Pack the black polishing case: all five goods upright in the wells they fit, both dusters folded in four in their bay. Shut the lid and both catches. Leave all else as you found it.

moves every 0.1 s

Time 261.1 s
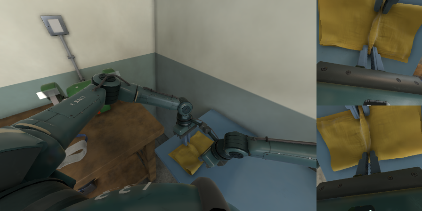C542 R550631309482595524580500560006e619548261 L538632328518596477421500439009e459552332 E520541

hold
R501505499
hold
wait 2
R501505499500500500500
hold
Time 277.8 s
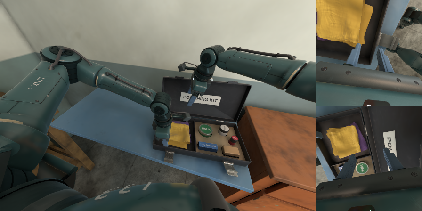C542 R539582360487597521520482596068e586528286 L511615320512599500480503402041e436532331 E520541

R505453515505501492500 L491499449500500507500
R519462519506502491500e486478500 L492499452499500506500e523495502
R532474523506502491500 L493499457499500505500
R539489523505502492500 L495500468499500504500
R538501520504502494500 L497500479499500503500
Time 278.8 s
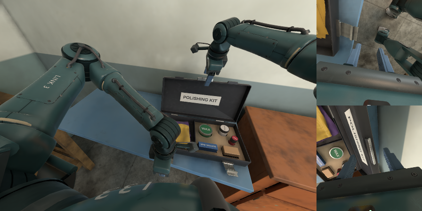C542 R560567375507594533519466592068e580522287 L507615294501600499479500402041e448531332 E520541

hold
R500509503 L500500500500500500460
R501519506
R501527508
R502528507
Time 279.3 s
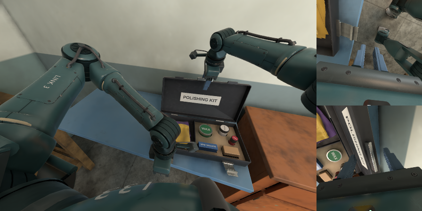C542 R560576378507594533519466592068e579526288 L507615294501600499479500402016e448531332 E520541

R498519495501500500500e511503496
R496507480e525491490
R495498472e529486486
R494497470
R494499470
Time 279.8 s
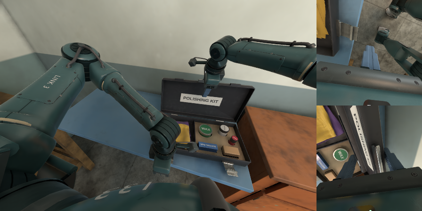C542 R558578367508594534519465592068e589523283 L507615294501600499479500402000e448531332 E520541

R494499470500500500500
R494499471501500500500
R494500471502500500500
R494501471503500500500e517489485
R494502471504499499500
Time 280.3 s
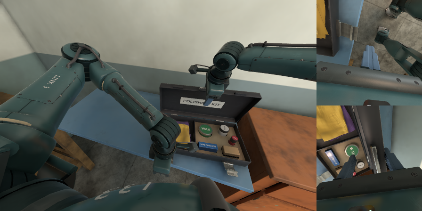C542 R554578351508592538519461590068e599518276 L507615294501600499479500402000e448531332 E520541

R494503470506499499500
R493507469508500499500
R493514468509500498500
R492520467508500498500
R493525469508500498500
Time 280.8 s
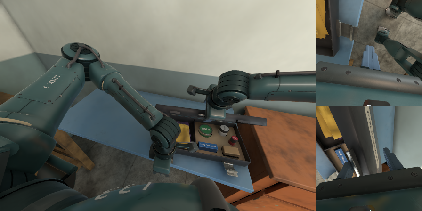C542 R551584334511585552517447583068e607517269 L507615294501600499479500402000e448531332 E520541

R494529471507500498500
R495532474506500499500e501513504
R495531478506500499500
R496530481506500499500
R496530483506500499500
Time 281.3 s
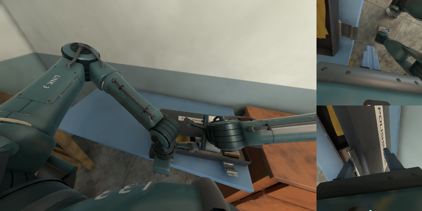C542 R548601321513578562516437576068e607525272 L507615294501600499479500402000e448531332 E520541

R497527487505500499500
R497524490503500499500
R498520492502500499500
R499518492
R499516494501500500500e496510504
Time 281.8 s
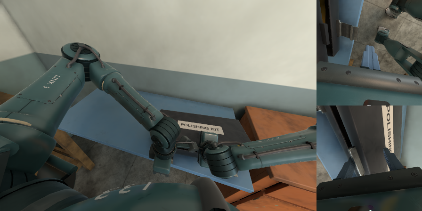C542 R547613316514574566515433573068e606536275 L507615294501600499479500402000e448531332 E520541

R499514495
R499513497
R500511497
R499502493499500500500
R498487488497500500500
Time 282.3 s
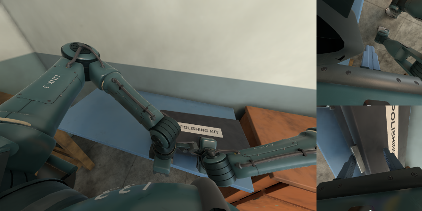C542 R546616313514575565515433573068e604540276 L507615293501600499479500402000e448531332 E520541

R498475487492500501500 L500500500
R498469489487500503500
R498472491486500503500
R498479494489500502500
R499489497494500501500e501486496
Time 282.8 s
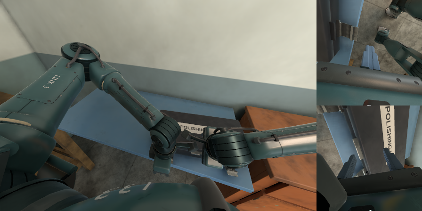C542 R545603308511586550517449584068e608527272 L507615294501600499479500402000e448531332 E520541

hold
hold
hold
R501500508500500500460 L503500500505500499500
R503500517500500500460 L506501500511500498500
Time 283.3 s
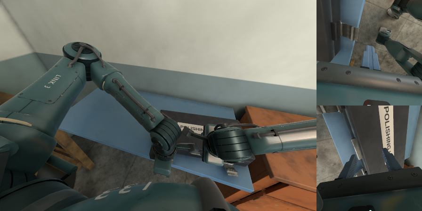C542 R546603311511587549517450585058e608526271 L507615294501600504479505402000e450530332 E520541

R505500529500500500460 L507502501514500498500
R505500538499500501460 L507503501515500498500
R496500542497500501460 L506507501513500497500
R487501544495500501464 L505513501510500497500e523506498
R480503544494500501500 L503521502506500499500
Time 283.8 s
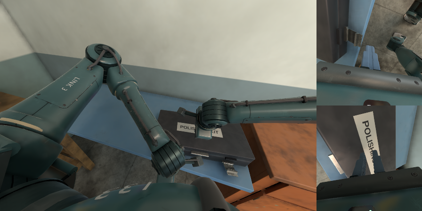C542 R544603331510589544518455587013e603527276 L511619294506596527480527406000e463531331 E520541

R479506543494500502500 L501527503
R479509542494500502500 L500524503
R481511540494500501500e466512519 L500517502
R484514532496500501500 L500509501
R489517522497500501500
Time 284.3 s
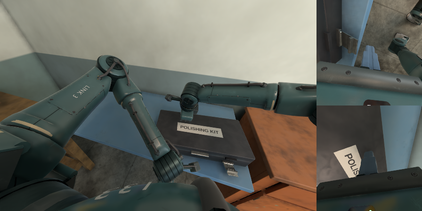C542 R534609351507594534519465592000e586533286 L511629295505596528480528406000e467539331 E520541

R495518511
R499517504
R501515500
R501517500
R501517500
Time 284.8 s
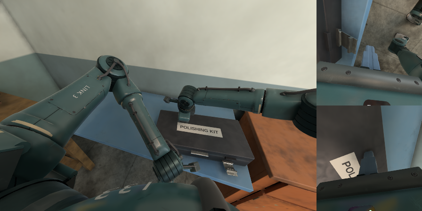C541 R533613354507594535520465591000e583538289 L511629296505596528480529406000e467539332 E520541

hold
hold
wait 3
L501500503
L501501504
hold
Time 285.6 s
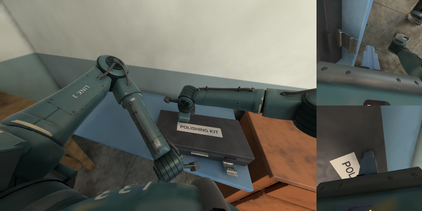C542 R533613354507593535520465591000e583538289 L511629296505596528480528406000e466539332 E520541

L500501503
hold
hold
L500499508499499500500
L501497514
L502493517499500499500
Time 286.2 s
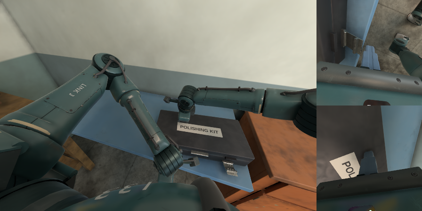C542 R533613354507594535520465591000e583538289 L511627300505596527481528406000e464538332 E520541

L502488515
L502485514499500500500
R500517500 L502484517
R500518498 L503486520
R500518496 L504490520e492486499
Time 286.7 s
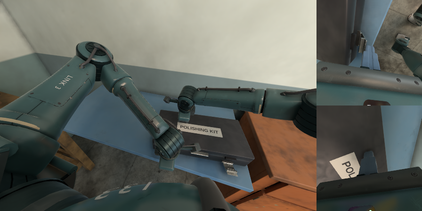C542 R533613354507593535520464591000e583538289 L512619307506596526481527406000e457530332 E520541

R499519495 L504493518
R499519493 L503496517
L503499516
L503500515
L504500518
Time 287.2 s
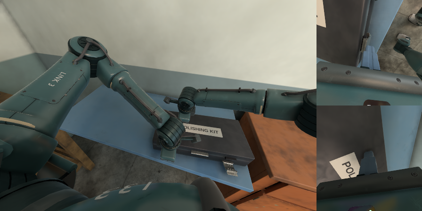C541 R533613354507593537520462590000e584538289 L514618312505597524480525405000e455527332 E520541

L504500521
L504501519
hold
L504501516
hold
R498518492 L504500515
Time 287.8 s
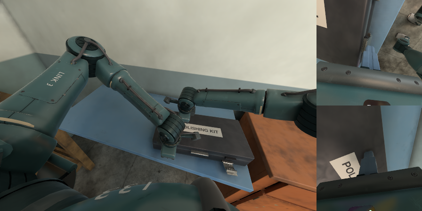C541 R533613355507592538520461590000e584538289 L514618314505597523480523405000e453527333 E520541

R499513494 L502496509
R499505497 L500490503
R501494497 L497476501
R506484496 L496464504
R523482491e522485490 L498473520504500499500e485480495
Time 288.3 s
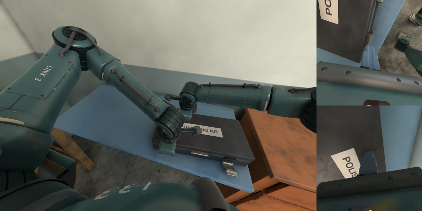C542 R535609353507594534519465592000e585536287 L512607314506596526481527406000e450522330 E520541

R540490485e535486483 L503488539504500499500e486490497
R551497482e542490477 L506497551504500500500e489497499
R552499481 L507499553504500500500
R551499480 L510500552504500499500
R550499478499500500500 L514500550504500499500
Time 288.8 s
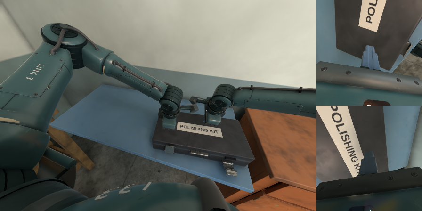C542 R561606342506594534520465592000e605531275 L516605340507594533481533408000e445520330 E520541

R547499473e535495466 L525501543504500499500
R542500466498500500500e533494463 L536501533504500499500
R532500458498500500500e530496462 L545501519
R523501452497500500500e526497462 L551501506
R511501448496500500500e521498465 L553502496
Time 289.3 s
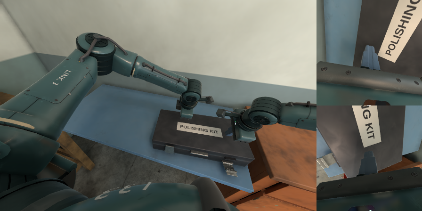C542 R579606321506595531519468593000e622529255 L538606352507593536482537409000e461525330 E520541

R502502446496500500500e517499468 L553502491
R496502445496500500500e514500471 L552502490
R493502445496500501500e512501471 L552501490
R492503445496500501500e511503472 L552501490
R492507447496500500500e509506476 L550503491
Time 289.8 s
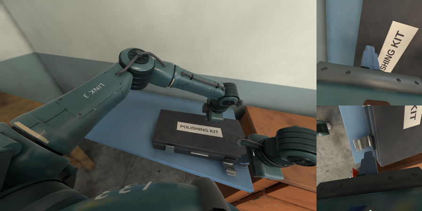C542 R576608292505597525519474595000e630530238 L565607347507593536482537409000e487532322 E520541

R490520458497500500500e504513490 L539508493
R488534471e500518505 L527515495
R491540486 L514518499
R496538496499500500500e498524512 L505518500
R499531501e499525505 L500517500e501506500
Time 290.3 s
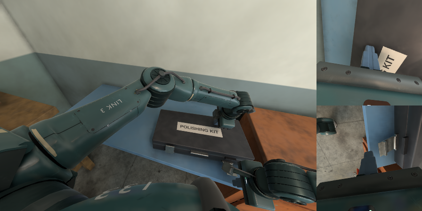C542 R572625282505597522519477595000e631539239 L575613345508593537482537409000e500541314 E520541

R500522502 L500515500e502508498
R501512502 L500516500
hold
hold
hold
L500515500499500500500
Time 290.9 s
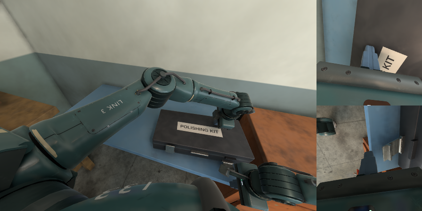C542 R572628282505597523519477595000e631544240 L576614346508592538482539410000e501541315 E520541

R502501502
R502501503
R502501503
hold
R501501502
hold
R501501502
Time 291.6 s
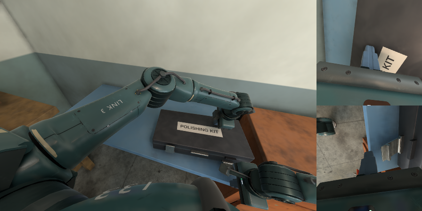C542 R572629283505597523519477595000e631544240 L576614346508592538482539410000e501540315 E520541

R502500508501500500500
R502498515503500500500
R503494517503500500500
R503489516502500500500
R504485515
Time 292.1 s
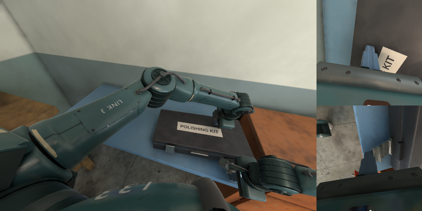C542 R573626288506596526520474594000e630543241 L576614346508592538482539410000e501540315 E520541

R504484518
R505486520 L500516498
R505489519 L499517497
R504492517 L499518495
R504495517 L498519494
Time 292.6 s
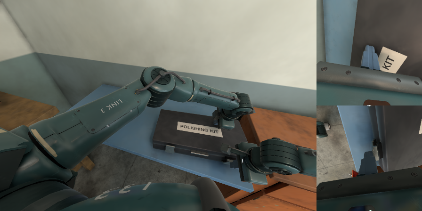C542 R575618296506596527519473594000e630538243 L575614346508592539482540410000e500540315 E520541

R504498516
R504499516
R505500520
R506500523 L499520493
R506500522
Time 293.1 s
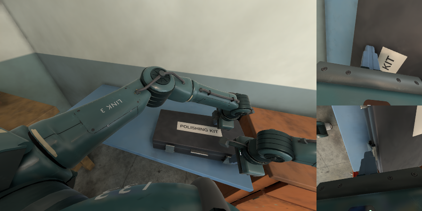C541 R575618300505597523519477595000e629538246 L575614347509591541483542411000e500540316 E520541

L499520492
R504500518
hold
R504500516
R502498511
R501496504e502498495 L499519489
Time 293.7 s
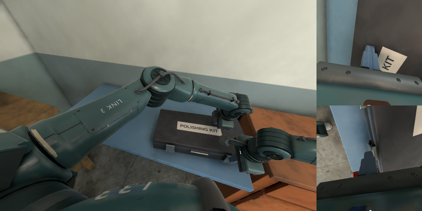C541 R576618301505597523519477595000e628537246 L575613347509591541483542411000e500540315 E520541

R500490493504500500500e504493489 L499513491
R500482483502500500500 L499504493
R503473477496500501500 L496490496495501502500
R508465480492501502500 L492476498495501502500
R510462483490501502500 L480469498493500501500
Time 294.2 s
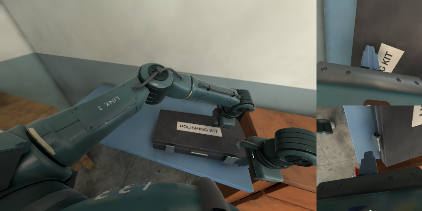C542 R577607292504598520520480596000e631532236 L574609345507593536481537409000e498537316 E520541

R509466485490500502500 L466473491490500502500
R507474489492500502500 L458477486489501503500e461477521
R505483493495500501500 L456479484488501503500e460479518
R503492497 L458480484488500503500
R501498499 L462482486489500503500
